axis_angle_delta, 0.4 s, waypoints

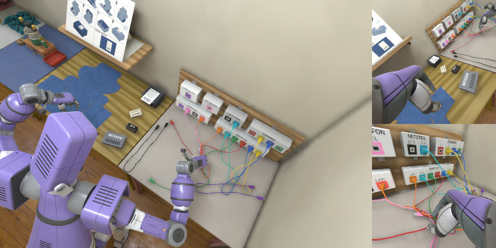R 489 -477 81, 44 20 -87, 41 -91 -1, 10, tips 15 28 124, 15 64 125, 6 43 74, -10 40 66. L 459 220 264, 0 -1 -100, -82 57 0, 15, tips 15 -25 124, 15 -68 125, 6 -43 75, -10 -40 67. Base. Camera -11 -427 1251, 51 5 -86, 27 -96 10

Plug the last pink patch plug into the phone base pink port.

right position: 6.3 1.8 -1.5; rotation: -0.02 -0.02 1.00 13.5; gripper: 1.3; thumb: -0.1 -0.1 0.0; index: 0.0 0.3 0.1; middle: 0.0 0.0 0.1; ring: 0.0 0.0 0.1
left position: 0.0 -0.1 0.0; gripper: 1.6; thumb: 0.0 0.0 0.0; index: 0.1 0.0 0.0; middle: 0.0 0.0 0.0; ring: 0.0 -0.1 -0.1
base: 0.0 0.0 0.0
